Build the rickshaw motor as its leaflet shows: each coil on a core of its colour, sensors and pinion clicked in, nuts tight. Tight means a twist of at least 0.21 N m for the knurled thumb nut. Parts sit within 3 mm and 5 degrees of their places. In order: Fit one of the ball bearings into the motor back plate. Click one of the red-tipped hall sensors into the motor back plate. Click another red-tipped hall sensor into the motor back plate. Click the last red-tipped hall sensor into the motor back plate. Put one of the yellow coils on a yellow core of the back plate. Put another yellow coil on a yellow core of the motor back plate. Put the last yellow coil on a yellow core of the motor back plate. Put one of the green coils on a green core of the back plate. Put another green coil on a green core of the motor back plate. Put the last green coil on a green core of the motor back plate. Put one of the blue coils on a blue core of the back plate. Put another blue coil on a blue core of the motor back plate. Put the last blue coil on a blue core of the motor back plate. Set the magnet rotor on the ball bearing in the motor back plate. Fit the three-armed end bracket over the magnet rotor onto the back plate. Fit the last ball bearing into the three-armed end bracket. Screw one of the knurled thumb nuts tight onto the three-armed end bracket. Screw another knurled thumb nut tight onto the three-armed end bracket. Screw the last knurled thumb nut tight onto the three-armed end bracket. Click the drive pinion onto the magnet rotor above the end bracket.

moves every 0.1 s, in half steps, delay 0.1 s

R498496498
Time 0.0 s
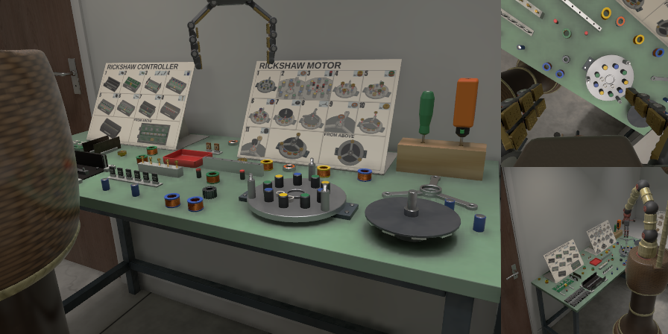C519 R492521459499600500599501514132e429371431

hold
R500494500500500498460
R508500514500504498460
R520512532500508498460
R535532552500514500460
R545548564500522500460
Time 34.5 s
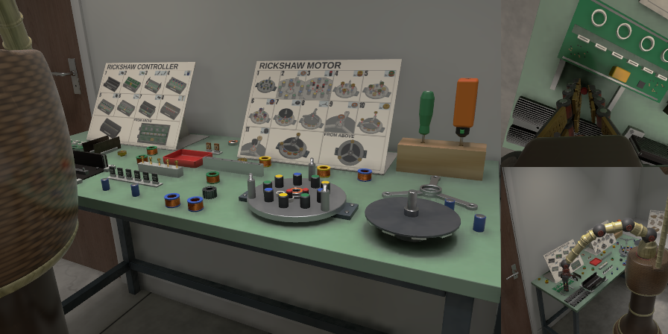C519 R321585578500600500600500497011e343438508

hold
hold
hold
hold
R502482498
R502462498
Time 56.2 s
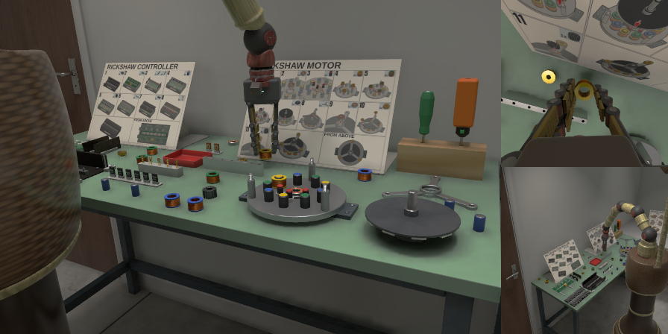C519 R506577511500600500599500484032e454426471

R514446407500494500500
R514460399498484502500
R512468394498474502500
R509478392498470500500
R507486391498468500500
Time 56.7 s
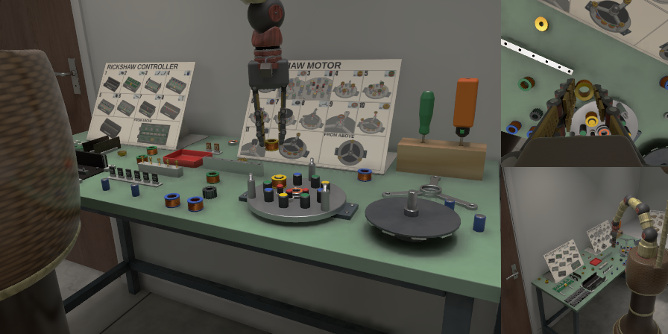C519 R510564482500600501600500501032e456409452

R505496389498468500500
R505502389498470500500
R505506389498470500500
R505510389498470500500
R507512391498476500500
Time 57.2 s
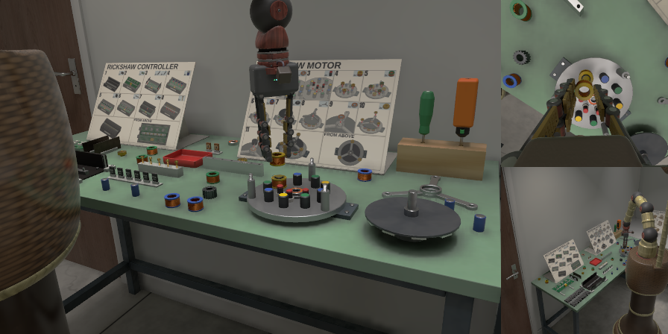C519 R511565456500600501596500527032e458406439

R504512397498484500500
R504510417
R502510439
R500512467
R500514490
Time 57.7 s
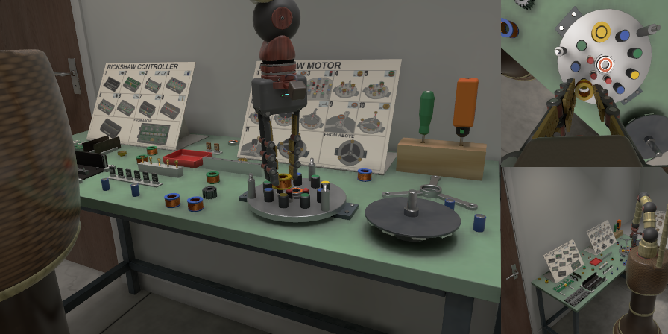C519 R512569434500600500593500536032e462407425

R500508500
hold
R498496500
hold
hold
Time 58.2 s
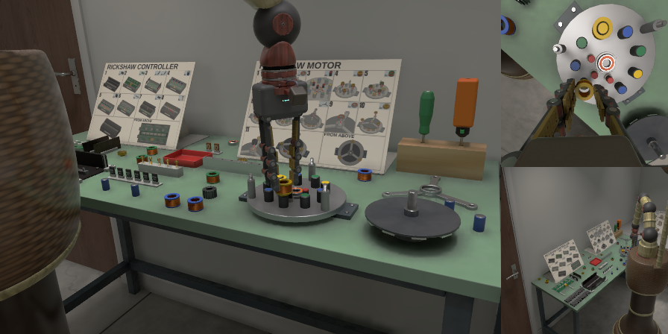C519 R512571434500600500593500536032e463409424

R498498500
R496500501
R496500501
R498502500
R498504498
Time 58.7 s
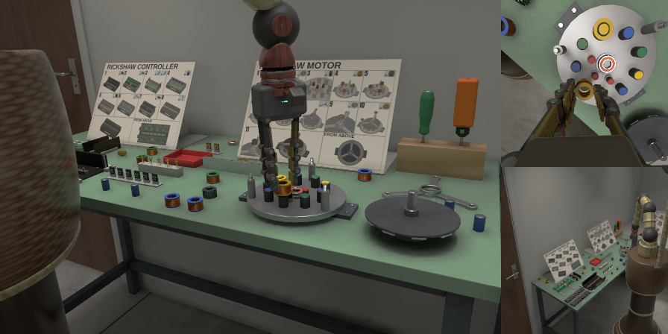C519 R512572434500600500593500536032e463409425

R498508498
R498512498
R498518498
R498522498
R496520499
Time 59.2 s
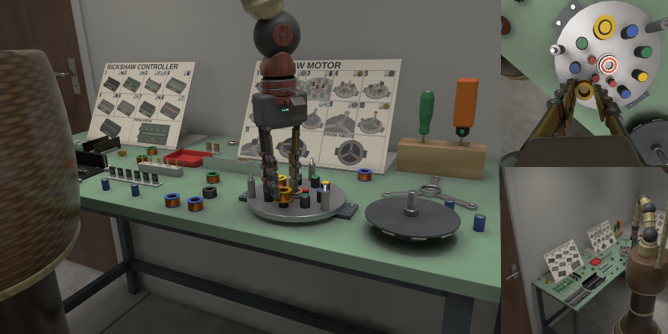C519 R512577434500600500593500536032e465414425

R498512500
R498506498
hold
hold
R498500498500500500510
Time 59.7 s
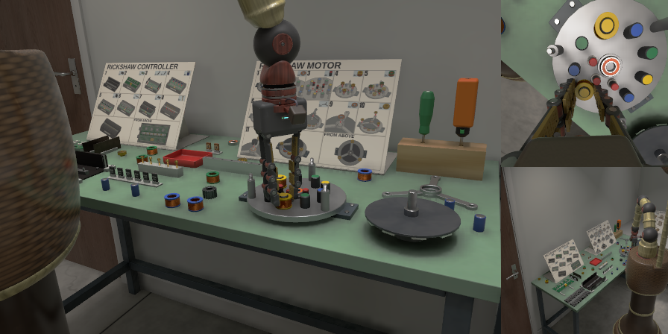C519 R512579434500600500593500536032e466415425

R498500498500500500505
hold
hold
hold
hold
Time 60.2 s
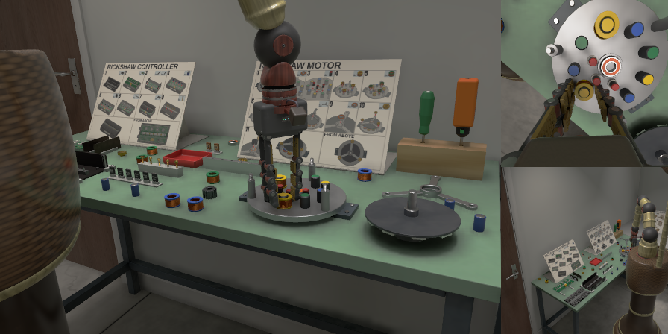C519 R512580434500600500593500536037e466416425

hold
hold
R498486500
R496470499
R494444497
R491426496
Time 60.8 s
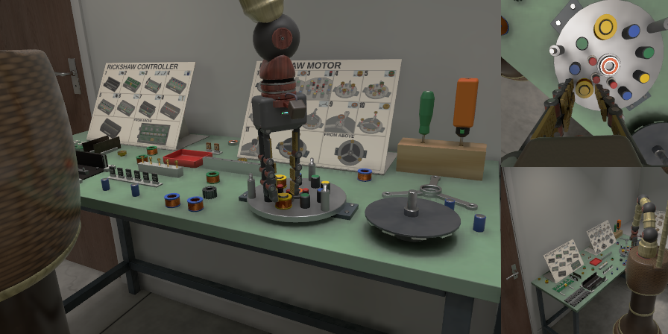C519 R512576434500600500593500536037e465413425

R491424496
R491436496
R494460497
R498482498
hold
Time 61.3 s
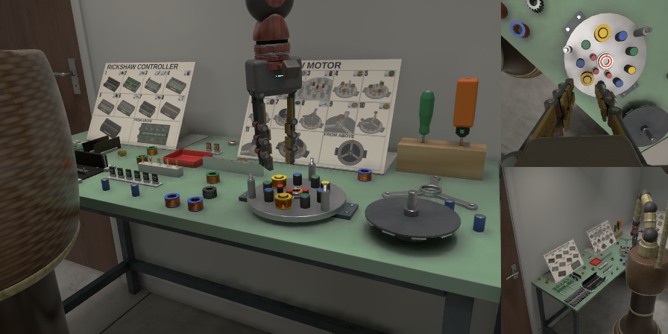C519 R510560434500600500593500536037e458400424

hold
hold
B501501500
B505505500
B514513500
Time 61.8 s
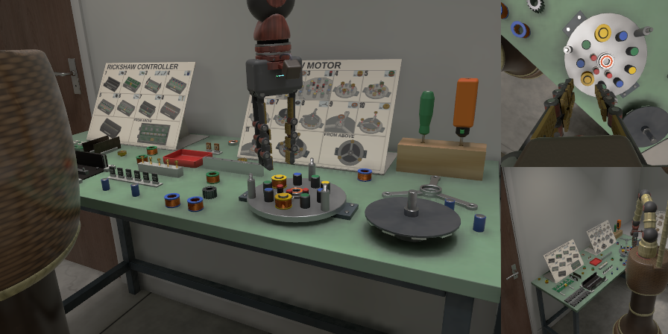C519 R510560434500600500593500536037e458400424

B524523500
B532531500
B538536500
B542539499
B542539499
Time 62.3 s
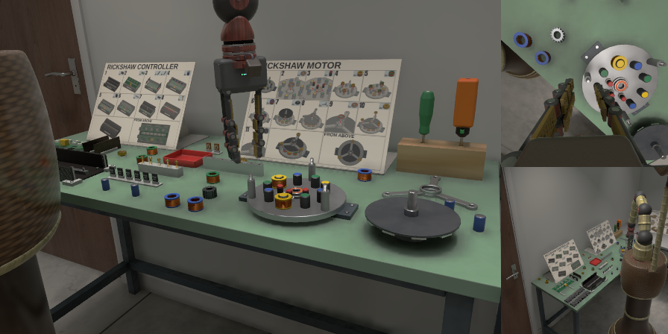C519 R490560449500600500593500536037e438399439

B539537500
B534532500
B526525500
B517516500
hold
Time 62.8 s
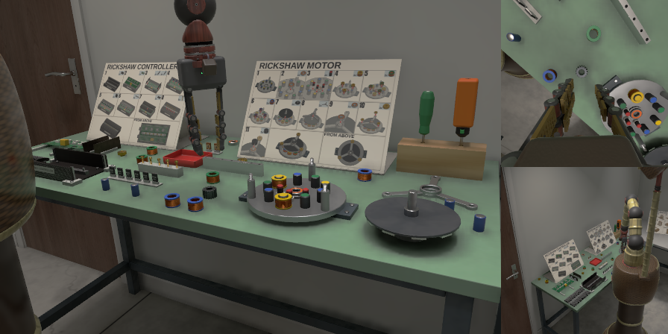C519 R473560463500600499593500536037e421400453

hold
R500498498500500500506 B500500500
R486496511500500500500
R468490528
R450488549
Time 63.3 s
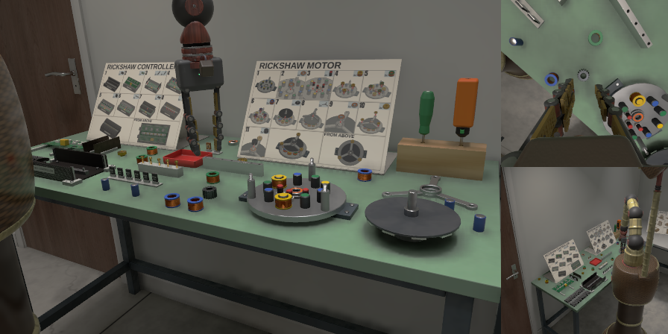C519 R471560466500600500593500536040e419399455

R438488565502498500500
R430492576502496502500
R428490578500494500500
R426490579500494500500
R426488579502494500500
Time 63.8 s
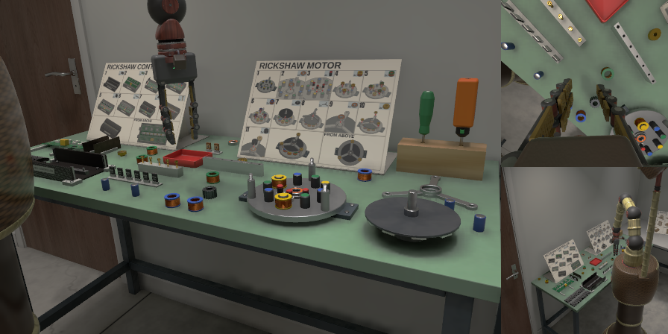C519 R453558486501600499592500539043e410394468

R424488579
R426488579502496502500
R425488581502494502500
R425488581502494502500
R423488581502494502500
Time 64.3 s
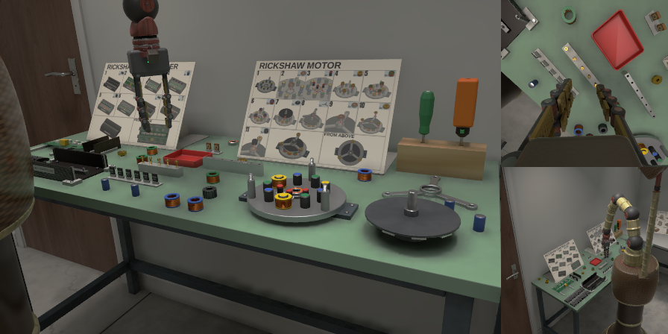C519 R433555509500600499590500543043e397391483

R424490579504494501500
R426490579504494501500
R424488579502496502500
R424488579502496502500
R424490579502494502500
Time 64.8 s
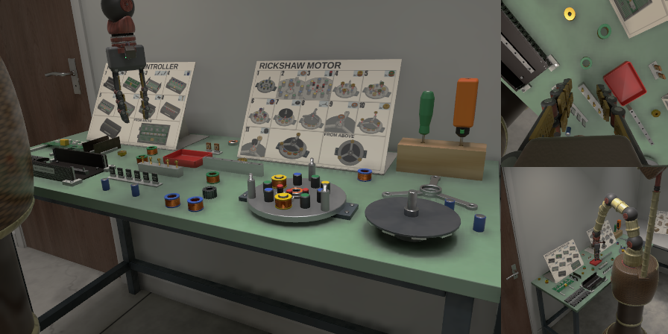C519 R413553531501600499588500548043e384389495

R422490579502494502500
R422490579502494502500
R422492579
R422492579502496502500
R420492576502494500500
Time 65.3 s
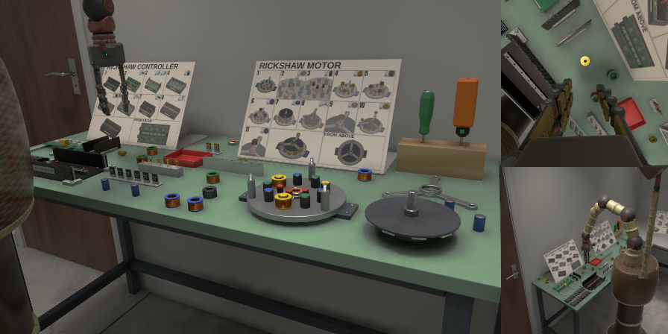C519 R392552552500600499586500552043e370391506

R420490576502494500500
R420492576502494502500
R420492576502494502500
R420494576502494502500
R418494576502496502500
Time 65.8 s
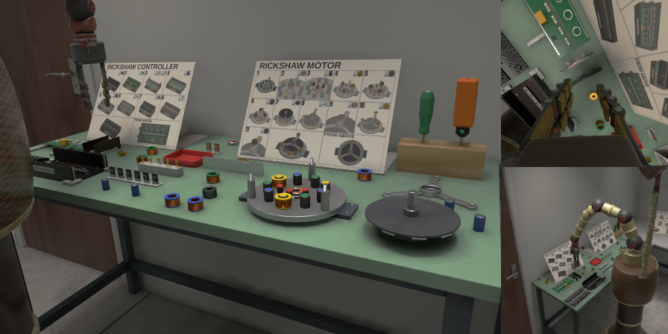C519 R373551571501600499583500556043e360393514

R420494576502496502500
R422494577502494500500
R426494579502494500500
R427494582502494502500
R432494587502494502500
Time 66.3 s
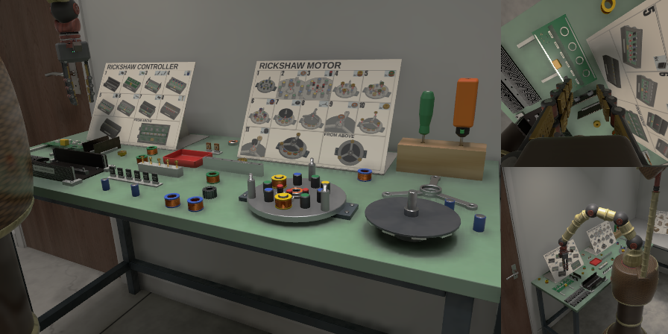C519 R351550596500600499580500561043e345402526

R440496590502494500500
R453496595502496500500
R467498597504496501500
R489508600504494503500
R508526595502494502500
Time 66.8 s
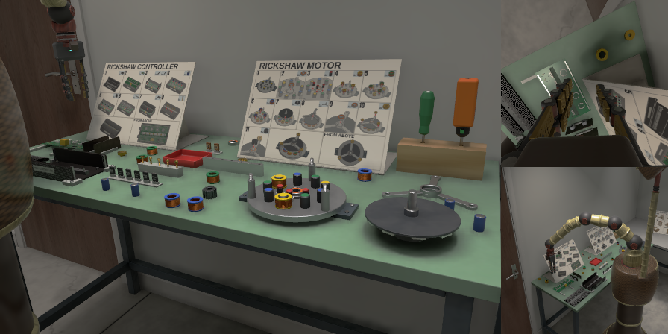C519 R340551623500600499576500565043e339418538

R515556578502496500500
R514582556
R509594528
R504590509
R502568498
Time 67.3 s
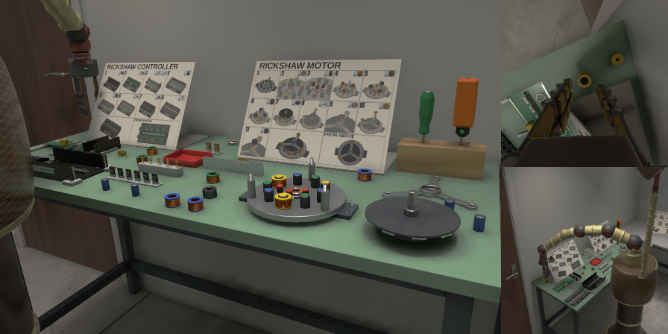C519 R342572636500600498575501566043e340446547

R503542496
R501516496
R501504496
hold
hold
hold
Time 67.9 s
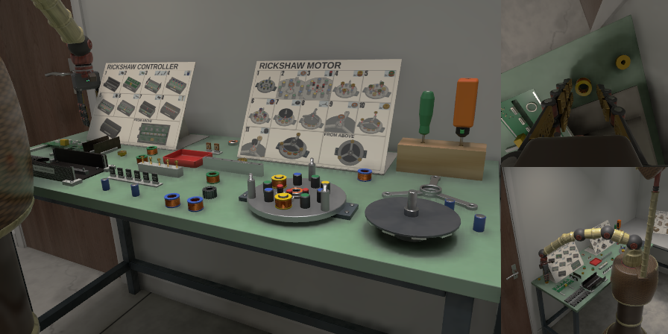C519 R343579636500600500575500566043e341451547

hold
R501496494
hold
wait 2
R502498492
R502506488
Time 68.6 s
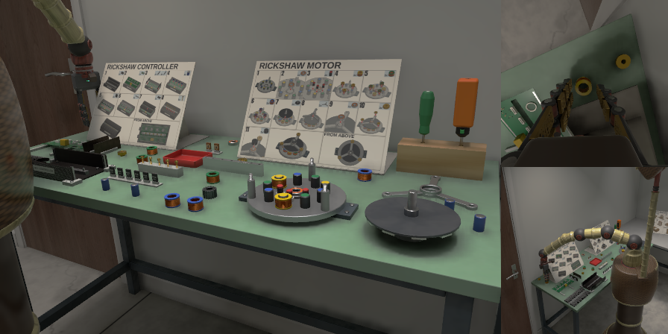C519 R343579636500600500575500566043e341450547

R502522490
R501532494
R501524496
hold
hold
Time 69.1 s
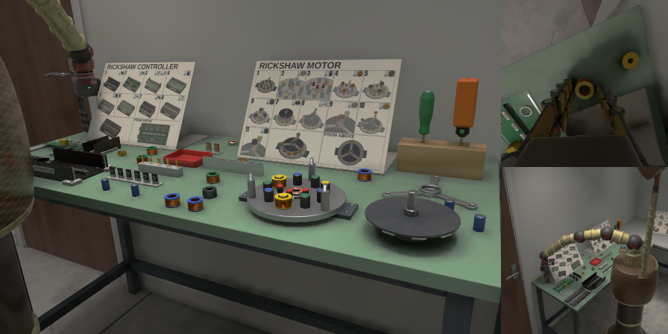C519 R343585635500600500575500566043e341455547

R499496496500500500484
hold
hold
hold
hold
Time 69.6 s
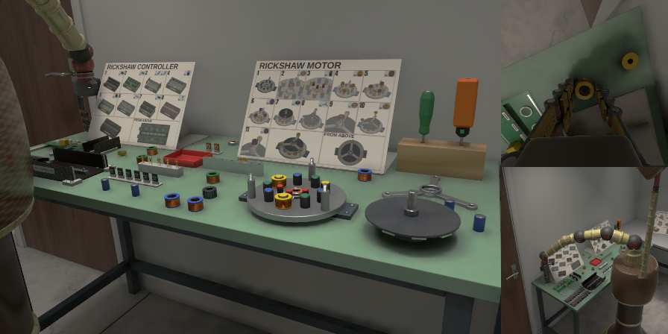C519 R343585635500600500575500566034e341455547

hold
hold
R501496496500500500492
hold
hold
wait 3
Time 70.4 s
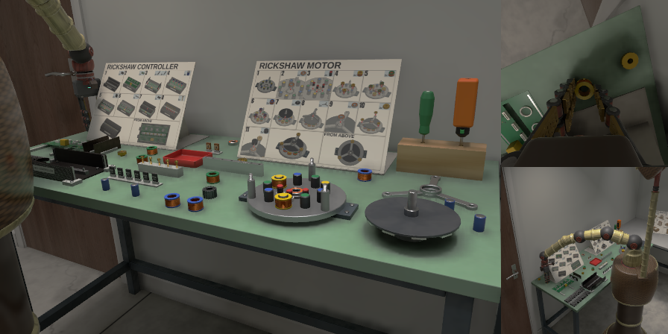C519 R343585635500600500575500566032e341455547

hold
R501480496
R501460496
R500428498
R499404496
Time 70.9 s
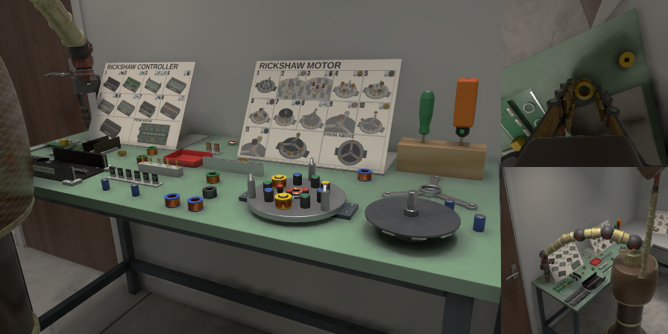C519 R343578635500600500575500566032e341447547

R502388492
R504384489
R509384485
R512386480
R520390469498502500500
